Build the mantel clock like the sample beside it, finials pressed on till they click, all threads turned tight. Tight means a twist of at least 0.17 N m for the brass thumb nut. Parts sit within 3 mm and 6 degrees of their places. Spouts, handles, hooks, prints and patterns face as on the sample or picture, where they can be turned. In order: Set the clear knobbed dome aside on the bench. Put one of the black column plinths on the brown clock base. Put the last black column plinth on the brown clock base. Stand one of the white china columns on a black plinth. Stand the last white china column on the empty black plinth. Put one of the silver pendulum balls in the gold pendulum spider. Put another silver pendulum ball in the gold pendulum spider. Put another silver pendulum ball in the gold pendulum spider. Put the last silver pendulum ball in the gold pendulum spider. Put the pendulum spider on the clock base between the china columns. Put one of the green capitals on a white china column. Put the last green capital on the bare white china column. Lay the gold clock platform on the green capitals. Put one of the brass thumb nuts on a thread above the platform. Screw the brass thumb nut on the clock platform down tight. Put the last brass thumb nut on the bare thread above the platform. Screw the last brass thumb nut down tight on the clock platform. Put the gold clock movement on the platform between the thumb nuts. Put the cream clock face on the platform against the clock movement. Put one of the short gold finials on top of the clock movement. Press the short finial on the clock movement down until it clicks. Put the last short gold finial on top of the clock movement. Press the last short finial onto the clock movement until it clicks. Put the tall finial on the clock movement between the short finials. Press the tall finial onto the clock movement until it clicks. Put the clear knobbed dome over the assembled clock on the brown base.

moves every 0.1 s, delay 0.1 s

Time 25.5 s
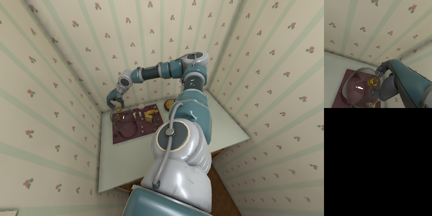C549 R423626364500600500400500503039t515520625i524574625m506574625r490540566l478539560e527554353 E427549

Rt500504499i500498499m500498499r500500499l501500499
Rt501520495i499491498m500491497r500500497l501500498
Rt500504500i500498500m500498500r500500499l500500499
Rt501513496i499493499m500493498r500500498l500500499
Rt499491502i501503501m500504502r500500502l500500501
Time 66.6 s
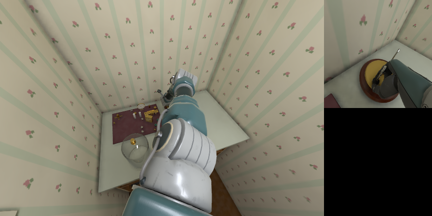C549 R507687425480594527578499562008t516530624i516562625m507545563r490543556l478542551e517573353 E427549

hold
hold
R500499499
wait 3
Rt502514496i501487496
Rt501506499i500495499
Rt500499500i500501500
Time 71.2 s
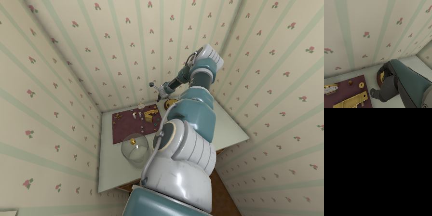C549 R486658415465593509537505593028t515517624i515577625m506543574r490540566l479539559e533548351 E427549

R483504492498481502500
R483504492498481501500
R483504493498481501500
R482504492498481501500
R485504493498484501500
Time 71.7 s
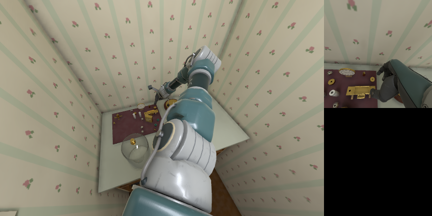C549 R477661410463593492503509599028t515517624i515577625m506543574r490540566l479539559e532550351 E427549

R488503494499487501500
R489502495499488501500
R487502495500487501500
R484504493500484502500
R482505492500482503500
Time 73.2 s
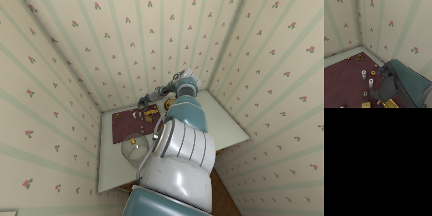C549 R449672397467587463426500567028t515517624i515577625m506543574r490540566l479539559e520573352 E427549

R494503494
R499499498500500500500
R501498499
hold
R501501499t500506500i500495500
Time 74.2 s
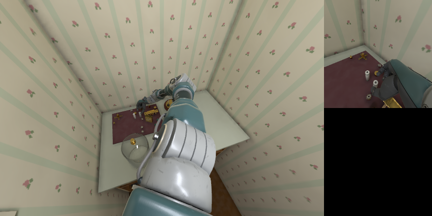C549 R446677396467587462425501566020t515523624i515572625m506543574r490540566l479539559e516579352 E427549

R501510498t500504499i500495499m500500499r500501499l500500499
Rt500501500i500499500m501500500l501500500
R501500498t500503500i500497500
Rt501509498i501491498m500500498r500500498l500501498
Rt499500500i499500500m500501500r500500501l500500501
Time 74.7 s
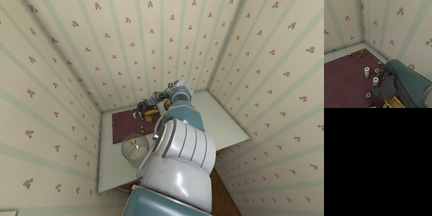C549 R446682396467587462425501566015t515526624i516569625m507543574r490541566l479539559e514583350 E427549

Rt499498501i499502501l500500501
Rt499497501i499503501m500500502
Rt500503500i500496500
Rt500505500i500494500
Rt500505500
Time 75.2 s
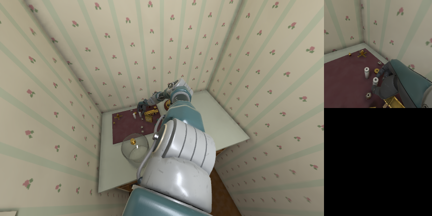C549 R446682396467587462425501566012t515528624i515566625m507543574r490541566l479539560e514583350 E427549

Rt500504500i501495500
Rt500504500i501494500
Rt500504500
Rt500505498i500495498m500500499r500500499l500500499
Rt501511496i501489495m500500497r500500497l500500497
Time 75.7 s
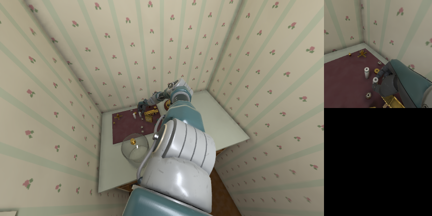C549 R446682396467587462425501566004t515532625i516560626m506543574r490541566l479539560e514583350 E427549

Rt502517494i503484493l501500497
Rm500500497r500500497
Rm500500497r500500497l501501497
Rm500500497
Rm500500497r500500497
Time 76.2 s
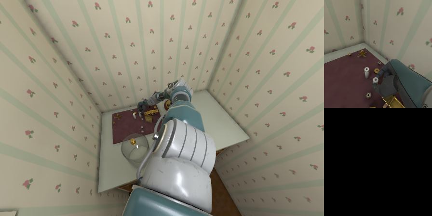C549 R446682396467587462425501566003t515534624i517559625m507543571r490540563l479539556e514583350 E427549

Rm500500497r500500497l500500498
R501498498
R501492498m500500497r500501497l500500498
R502484499
R509476502t503516495m500500497l500501499
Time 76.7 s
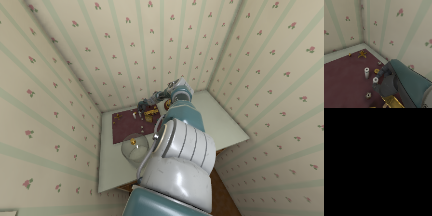C549 R446680396467587463425501566003t515534624i517559625m507544566r491541558l479540553e515583351 E427549

R519473507500501500500m500501498r499501499l500501499
R533472513500506500500
R542474517500511500500
R547476518500516500500m500501499r500501499l500501499
R546477518500518500500
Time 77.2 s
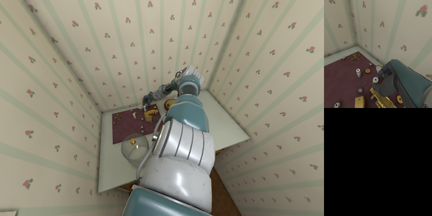C549 R459668403464587466433501574003t515534624i517559625m507545563r490542557l478541551e523569353 E427549

R545478518500519499500
R544479518500519499500
R544481517500519499500
R544481517500519500500
R545480518500519500500
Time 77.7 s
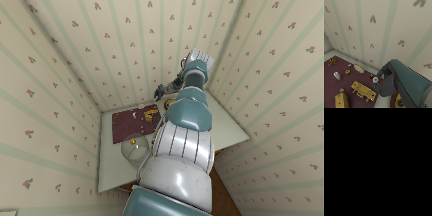C549 R482658414456587480461502592003t515534624i517559625m507545563r490543556l478542551e527552353 E427549

R546480518500518500500
R543481517500514499500
R538484515500510499500
R529487513
R520491508500502500500
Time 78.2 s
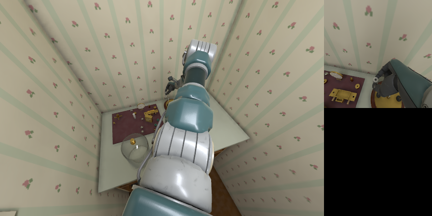C549 R503649424453588491485502599003t515534624i517559625m507545563r490543556l478542551e527543352 E427549

R510495503
R504498499
hold
hold
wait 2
R499500498t504516494i502486495
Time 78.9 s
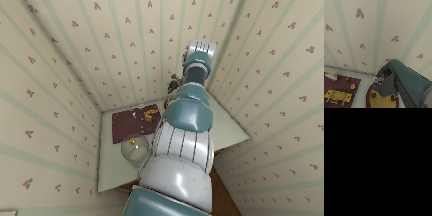C549 R507648426453588491485502599003t515534624i517559625m507545563r490543556l478542551e526543352 E427549

hold
hold
hold
R503500496
R506502495501500500500
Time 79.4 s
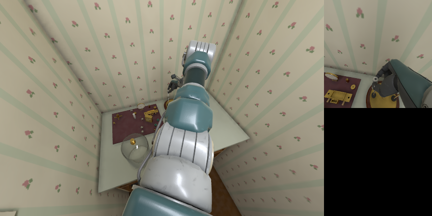C549 R507648426453588491485502599003t517534624i517560625m507545563r490543556l478542551e526543352 E427549

Rt501515495i502484494
hold
R500499498
hold
R500499497501500500500
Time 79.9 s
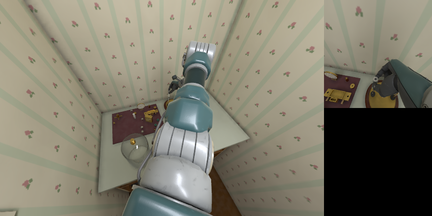C549 R508649425453588492485501599003t517534624i517560625m507545563r490543556l478542551e527544352 E427549

R501501496503500501500
R501503495505500501500
R501504495504500500500
R500503497502500500500
R500504498
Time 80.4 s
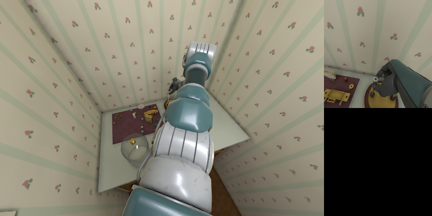C549 R509650424452588496485496599003t517534624i517560625m507545563r490543556l478542551e527544352 E427549

R500505498
R500505498
R499505498
R499506498
R500499498
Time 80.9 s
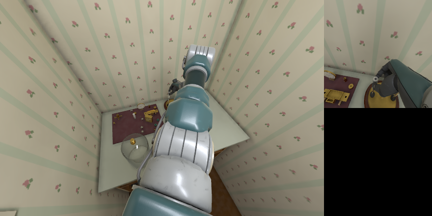C549 R509652425452588497485496599003t517534624i517559625m507545563r490543556l478542551e527547353 E427549

hold
hold
hold
R499500497
hold
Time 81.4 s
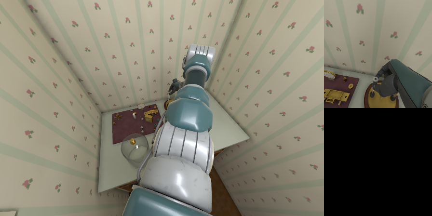C549 R509652425452588496485496599003t517534624i517559625m507545563r490543556l478542551e527546352 E427549

hold
R499497498
R499492498
R499492498
hold
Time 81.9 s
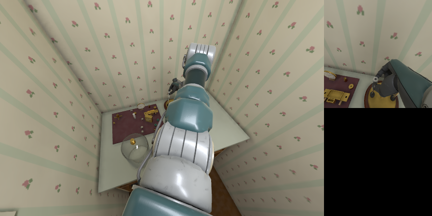C549 R509650425452588496485496599003t517534624i517559625m507545563r490543556l478542551e527545352 E427549

R500498497
R500498498
hold
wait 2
R499499499
R499500499
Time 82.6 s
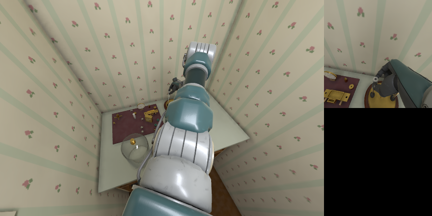C549 R509650424452588496485496599003t517534624i517559625m507545563r490543556l478542551e527544352 E427549

hold
R500501498
R500503498
R500505498
R499506498
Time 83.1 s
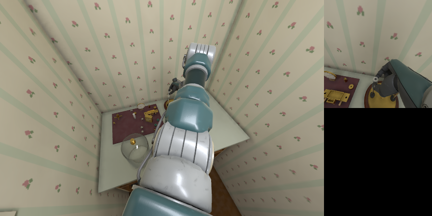C549 R509651425452588496485496599003t517534624i517559625m507545563r490543556l478542551e527545352 E427549

R499505498
R500505498
R500505498
R500505498
R500505498
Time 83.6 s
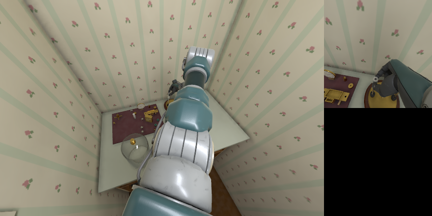C549 R508654425452588496485496599003t517534624i517559625m507545563r490543556l478542551e527548352 E427549

R500503498
hold
hold
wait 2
R499506498
R499513498
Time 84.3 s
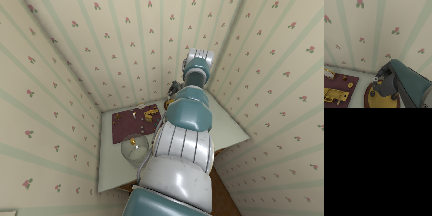C549 R509655425452588496485496599003t517534624i517559625m507545563r490543556l478542551e527550352 E427549

R499521498
R500523499
R500526498
R500525498
R500522498
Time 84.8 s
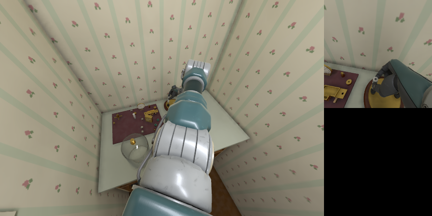C549 R508667425452588496485496599003t517534624i517559625m507545563r490543556l478542551e528560352 E427549

R499516498
R499511498
R499507498
R500503498
hold
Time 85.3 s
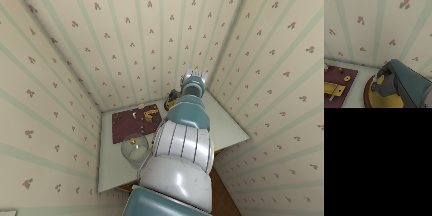C549 R508674425452588496485496599003t517534624i517559625m507545563r490543556l478542551e528570351 E427549

hold
Rt500508498i500492498
Rt499500500i500499500
Rt500499500i500501500
Rt500499500i500502500
Rt500498500i500502500
Rt500498500i500503500
Rt500496500
Rt500498500i500503500m500499503r500499502l500499501
